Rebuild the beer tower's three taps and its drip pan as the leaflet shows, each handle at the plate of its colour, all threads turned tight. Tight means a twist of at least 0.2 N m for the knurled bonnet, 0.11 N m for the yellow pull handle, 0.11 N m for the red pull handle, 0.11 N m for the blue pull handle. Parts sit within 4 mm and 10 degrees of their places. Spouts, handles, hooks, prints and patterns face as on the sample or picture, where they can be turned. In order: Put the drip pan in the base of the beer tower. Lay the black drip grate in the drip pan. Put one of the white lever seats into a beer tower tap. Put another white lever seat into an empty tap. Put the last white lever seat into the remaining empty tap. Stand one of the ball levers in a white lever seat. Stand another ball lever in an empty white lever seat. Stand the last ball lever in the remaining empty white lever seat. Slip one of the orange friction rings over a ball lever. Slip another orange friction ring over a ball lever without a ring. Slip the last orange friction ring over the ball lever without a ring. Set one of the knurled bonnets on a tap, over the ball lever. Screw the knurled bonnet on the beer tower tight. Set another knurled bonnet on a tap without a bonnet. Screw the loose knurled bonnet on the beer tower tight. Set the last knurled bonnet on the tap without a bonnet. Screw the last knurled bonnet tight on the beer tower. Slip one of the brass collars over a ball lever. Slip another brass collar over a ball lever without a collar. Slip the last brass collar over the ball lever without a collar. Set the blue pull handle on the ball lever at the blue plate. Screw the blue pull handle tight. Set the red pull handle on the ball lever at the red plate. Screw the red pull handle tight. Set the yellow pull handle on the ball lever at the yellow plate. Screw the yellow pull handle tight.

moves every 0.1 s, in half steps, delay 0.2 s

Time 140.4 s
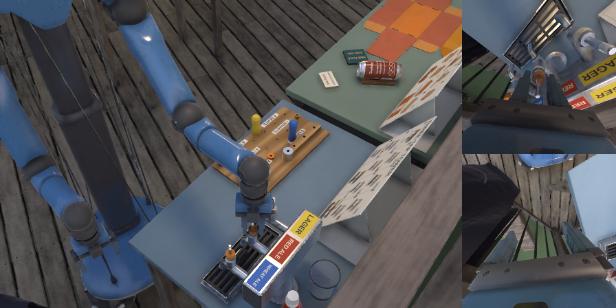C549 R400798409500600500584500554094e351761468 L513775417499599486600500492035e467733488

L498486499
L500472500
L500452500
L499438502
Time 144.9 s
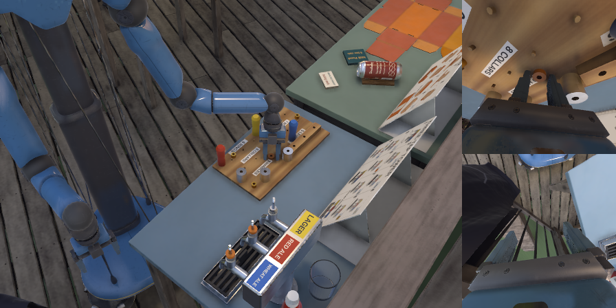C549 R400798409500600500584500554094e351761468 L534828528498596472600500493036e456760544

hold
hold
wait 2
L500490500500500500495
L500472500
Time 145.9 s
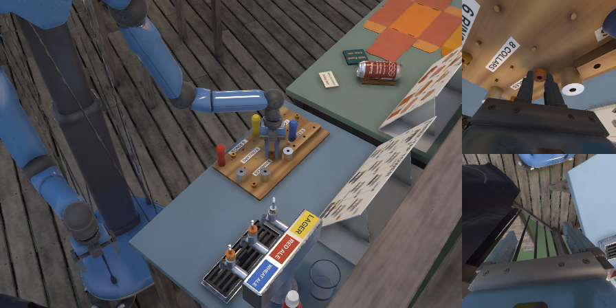C549 R401798409500600500584500554094e351761468 L534822527498596472600500493025e455760544

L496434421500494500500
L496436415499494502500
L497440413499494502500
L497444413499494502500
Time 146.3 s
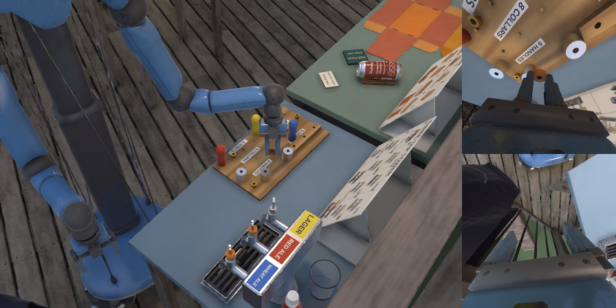C549 R400798409500600500584500554094e351761468 L533807514499596473600499495025e455760540

L497444413500492500500
L495444412500492500500
L495444412498490499500
L497446413498490499500
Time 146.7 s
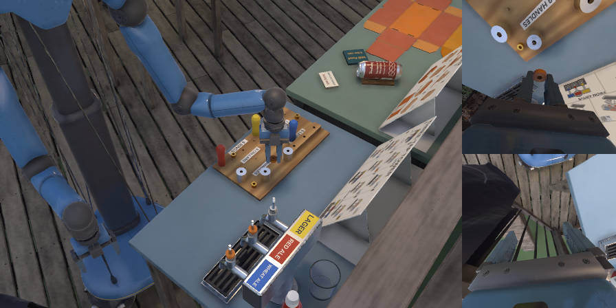C549 R400798409500600500584500554094e351761468 L533795497500596473600500500025e459758534

L498446411499490502500
L496446411499490502500
L495446412500492500500
L495444414500492500500
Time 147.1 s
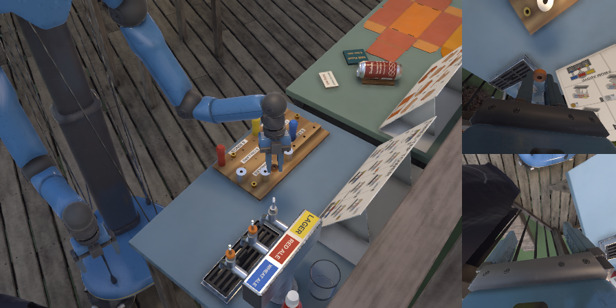C549 R400798409500600500584500554094e351761468 L532782475502596473600500508025e465754525

L492442415498492499500
L492442415498494499500
L491442417500494500500
L491442417500494500500
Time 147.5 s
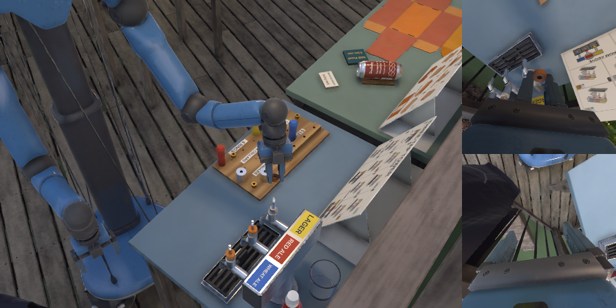C549 R401798409500600500584500554094e351761468 L531771458504596473599500514025e470748513

L493450429
L495462447
L496476470
hold
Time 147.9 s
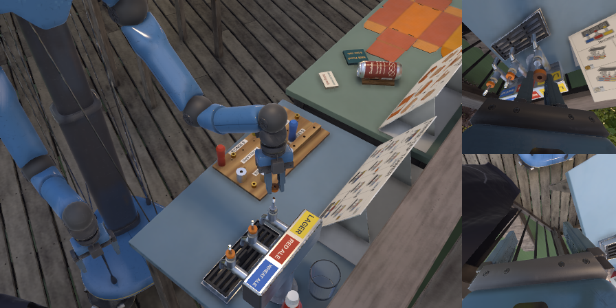C549 R400798409500600500584500554094e351761468 L529758440505596473598500518025e474738501

L500498500
hold
hold
hold
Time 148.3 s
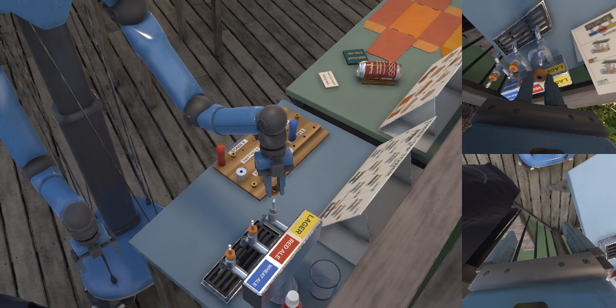C549 R400798409500600500584500554094e351761468 L528754434505596473598500518025e475736498

L499520502
L498540504
L498536504
L501522503
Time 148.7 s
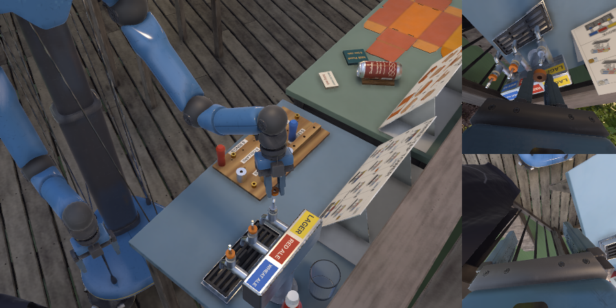C549 R400798409500600500584500554094e351761468 L529756434505596473598500518025e474737499

L502516501
L500516500
L498520499
L497526501
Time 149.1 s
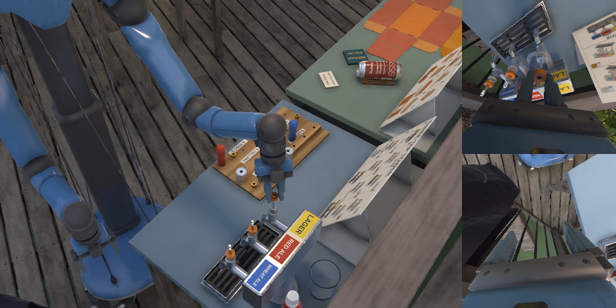C549 R400798409500600500584500554094e351761468 L529762434505596473598500518025e473739500

L499530502
L500528500
L500528500
L500528500
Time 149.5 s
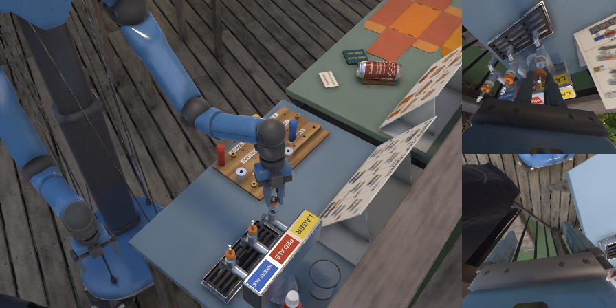C549 R400798409500600500584500554094e351761468 L528767434505596473598500518025e472740502

L500522500
L500512500
L499504502
hold
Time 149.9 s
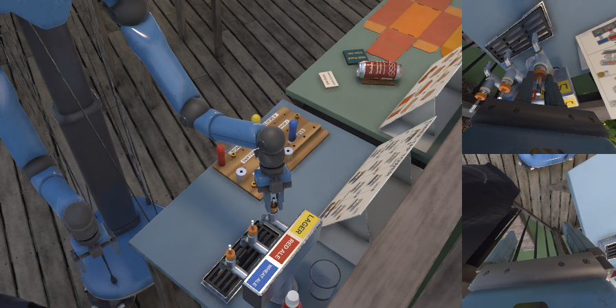C549 R400798409500600500584500554094e351761468 L529773434505596473598500518025e470742503

hold
L500500500
L500500500500500500511
hold
hold
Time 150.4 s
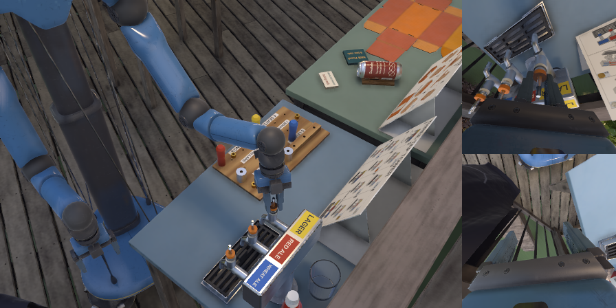C549 R400798409500600500584500554094e351761468 L528774434505596473598500518025e470742503

hold
L500496500
L500478500
L500458500
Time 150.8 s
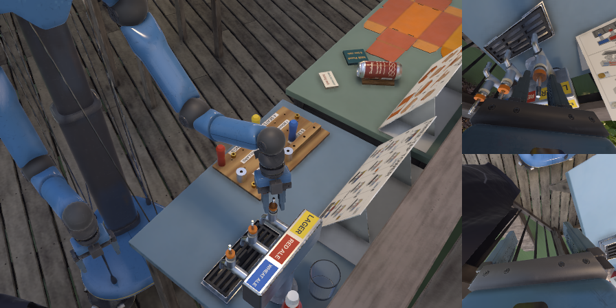C549 R400798409500600500584500554094e351761468 L528775434505596473598500518036e470742503

L500442500
L498440504500498500500
L500458515502496501500
L500482533502490501512
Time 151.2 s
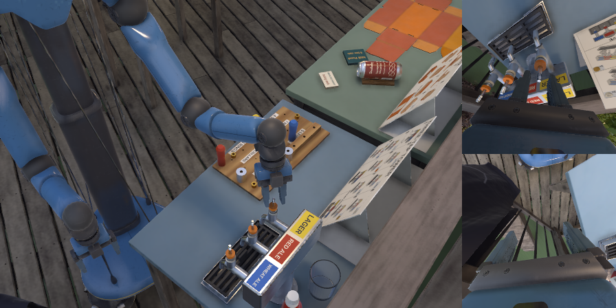C549 R400798409500600500584500554094e351761468 L529765434505596473598500519036e472740501

L501510557504482502500
L502530578505476502500
L501542586505470502500
L501546581506464501500
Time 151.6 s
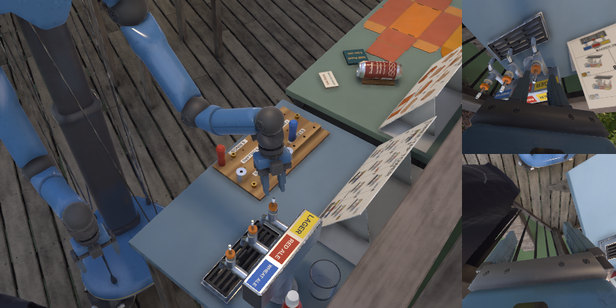C549 R400798409500600500584500554094e351761468 L529763444507597475596500529036e472742504

L500550572507462503500
L499550561507464503500
L500550553506464505500
L500548548506464505500
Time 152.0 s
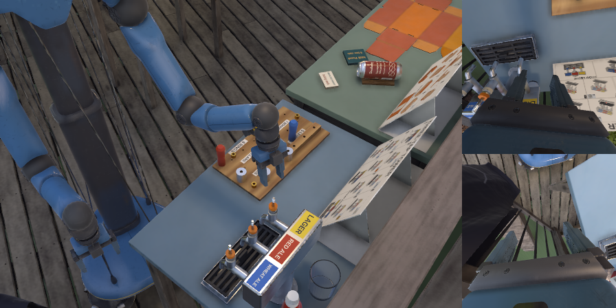C549 R400798409500600500584500554094e351761468 L529774461511598482585500553048e466750514

L498546548505462504500
L498546548505462504500
L497546547506464507500
L497546547506464507500
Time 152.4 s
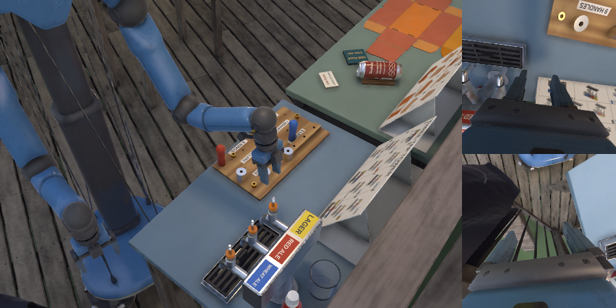C549 R400798409500600500584500554094e351761468 L529783470511599488569501572048e461754520

L498546549506464507500
L497548551505464509500
L495552559503464508500
L497556565503464508500
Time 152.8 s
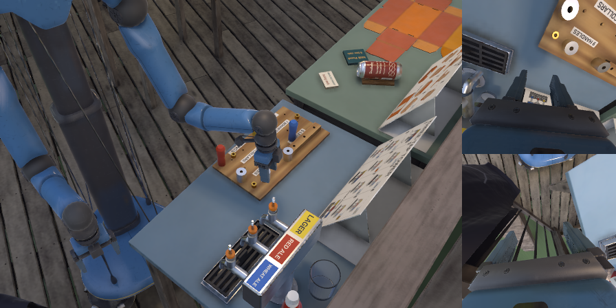C549 R400798409500600500584500554094e351761468 L528795482508600496543500590048e458757524

L497562571503466508500
L496562573502468505500
L495552559502476505500
L497536540501484503500
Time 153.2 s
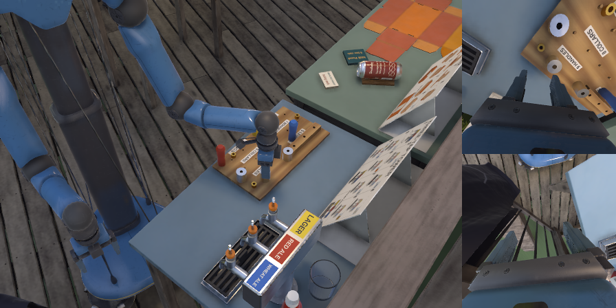C549 R400798409500600500584500554094e351761468 L528808497502600499517500598048e455759530

L497518521
L499506506
hold
hold
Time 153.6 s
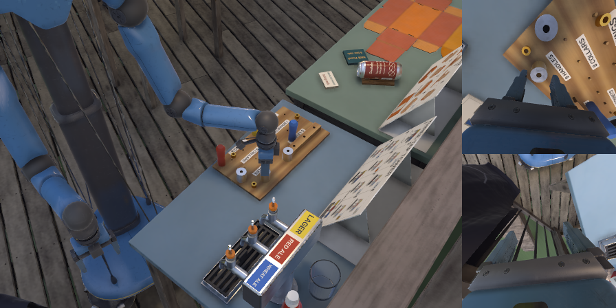C549 R400798409500600500584500554094e351761468 L527815505500600500507500600048e452760534

L500528500
L500554500
L500548500
L502528501500500500500
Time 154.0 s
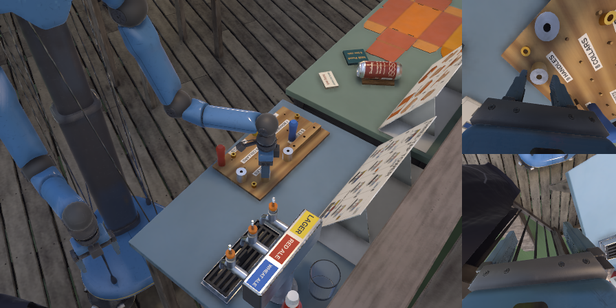C549 R400798409500600500584500554094e351761468 L527817505500600500508500600048e453760534

L500512500
hold
hold
L500498500500500500460
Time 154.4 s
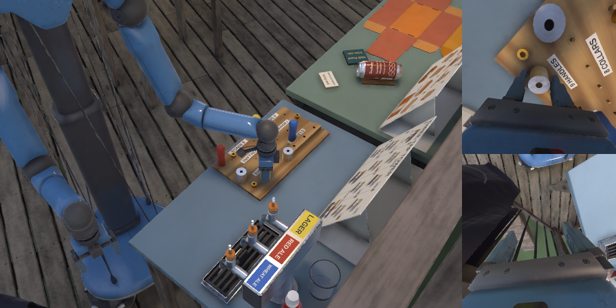C549 R401798409500600500584500554094e351761468 L527825505500600500508500600048e453760534

L500500500500500500460
L500500500500500500460
L499500502500500500460
L499498502500500500490
L500498500500500500490
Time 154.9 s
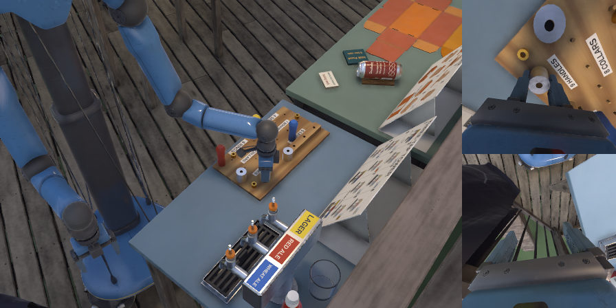C549 R400798409500600500584500554094e351761468 L527825505500600500508500600037e453760534

L500496500500500500490
L500478500
L499458497
L494438484
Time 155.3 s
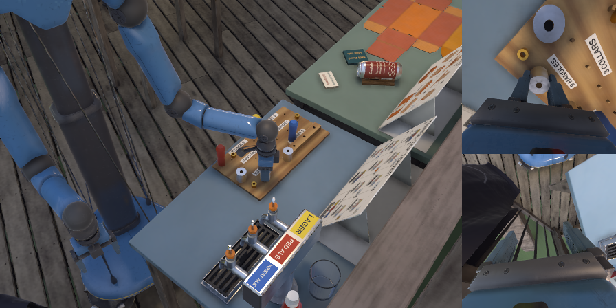C549 R400798409500600500584500554094e351761468 L527824505500600500508500600037e453760534

L486424467
L479426444
L470434425
L466444415499496502500
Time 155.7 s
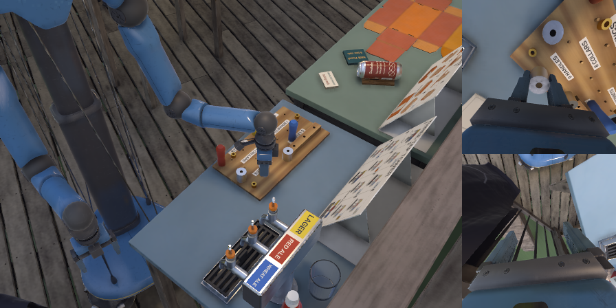C549 R401798409500600500584500554094e351761468 L526812501500600500508500600037e452760533

L466452410497492501500
L466456406493490497500
L466460406489488495500
L466460404481486494500
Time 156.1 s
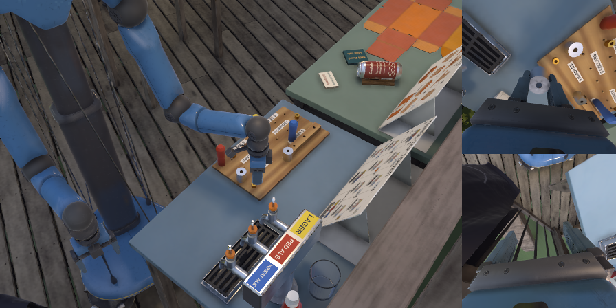C549 R400798409500600500584500554094e351761468 L518798480501600499504501600036e454759526

L467458402477484492500
L467458402475484491500
L470458401473482492500
L472454402477480496500
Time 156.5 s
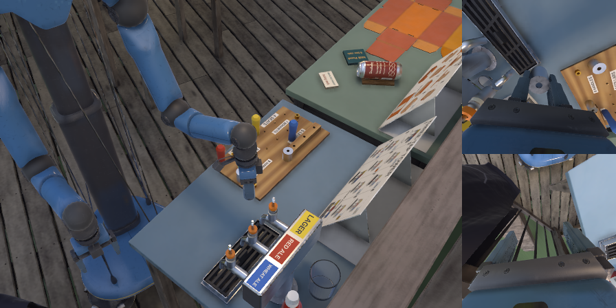C549 R400798409500600500584500554094e351761468 L511789459507599486493515599036e452758520

L472452406488480501500
L474450412503480508500
L477446415512480512500
L480442417520480513500
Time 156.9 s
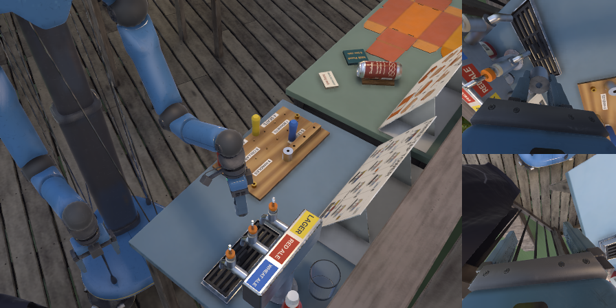C549 R400798409500600500584500554094e351761468 L504779438511596476478526594036e452755513

L481440419524482515500
L483436420521484512500
L484434423516484507500
L486434424511486505500
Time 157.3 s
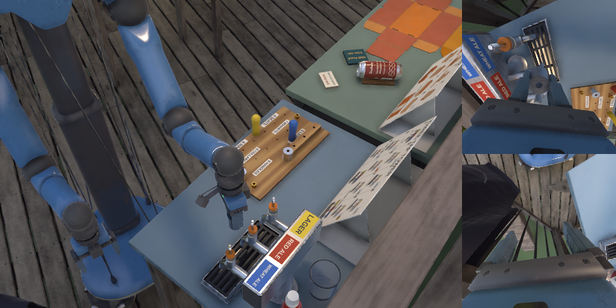C549 R401798409500600500584500554094e351761468 L500767419504600492463509592036e459740491

L489438427505490504500
L491456441501494503500
L494474460500496500500
L498488479
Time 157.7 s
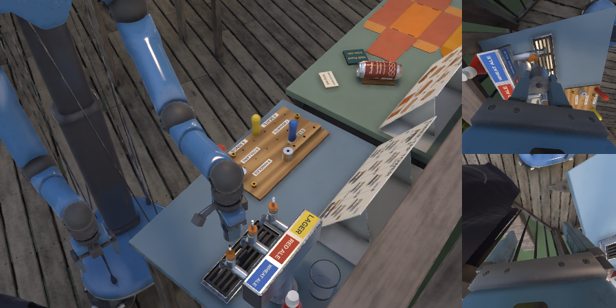C549 R400798409500600500584500554094e351761468 L497753403500600500454500589036e463718473

hold
hold
L499498502
hold
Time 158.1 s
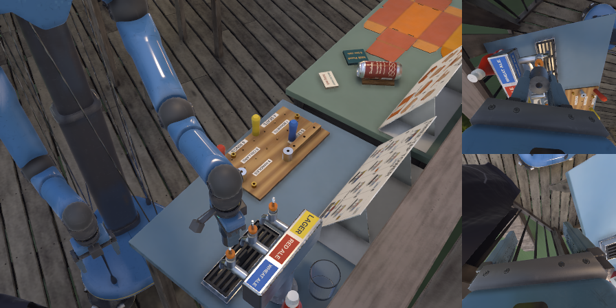C549 R400798409500600500584500554094e351761468 L497751399500600500453500588036e463710469

hold
hold
L498498499
hold
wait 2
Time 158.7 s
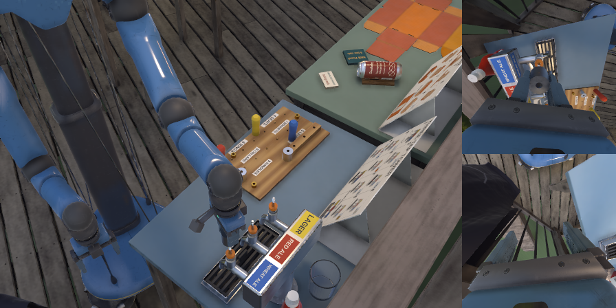C549 R400798409500600500584500554094e351761468 L496751399500600500453500588036e463711469

L501526503
L501554503
L501568503
L502562501
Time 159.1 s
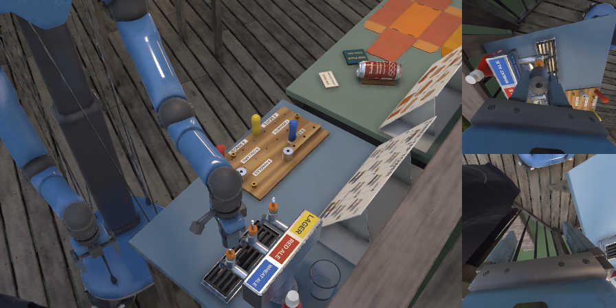C549 R400798409500600500584500554094e351761468 L497755399500600500453500588036e463711469

L500544500
L499524502
L497514501
L500514500500492500500
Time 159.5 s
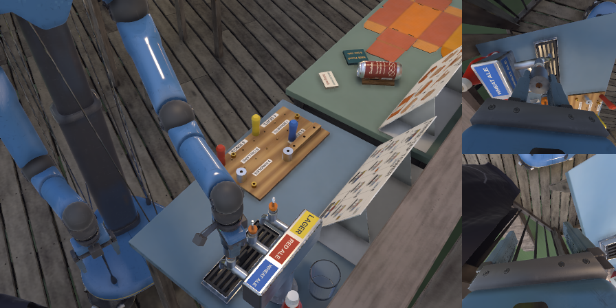C549 R401798409500600500584500554094e351761468 L497767399500600500453500588036e462714471

L500518500500450500500
L500524500500408500500
L499528502500390500500
L499526502500386500500
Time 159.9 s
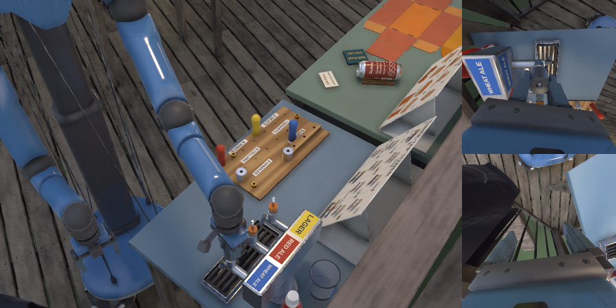C549 R400798409500600500584500554094e351761468 L497771399500600500439500579036e462714471

L499520502500386500500
L500510500501394498500
L499506502500432500500
hold
